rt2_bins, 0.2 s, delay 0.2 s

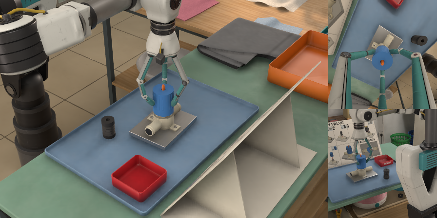R 507 30 106, 0 0 -100, -100 2 0, 49, tips 0 -31 199, 26 15 199, -27 16 199. Camera 1081 -842 843, -44 67 -59, 84 54 -1

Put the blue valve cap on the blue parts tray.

0 128 128 128 128 128 190 205 128 128 128 128 128 128 128 128 128
